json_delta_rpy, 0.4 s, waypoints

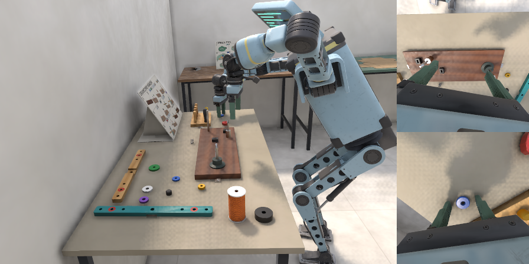R 592 -167 15, -1 -1 -100, 20 98 -1, 56. L 409 335 209, 0 0 -100, 1 100 0, 110. Base. Camera 187 1501 617, 29 -88 -38, -95 -29 -7

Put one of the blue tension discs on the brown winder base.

{"right": {"position": {"x": 0.1, "y": 0.0, "z": 0.0}, "grip": 0.10}, "left": {"position": {"x": 0.1, "y": 0.0, "z": -0.1}}}
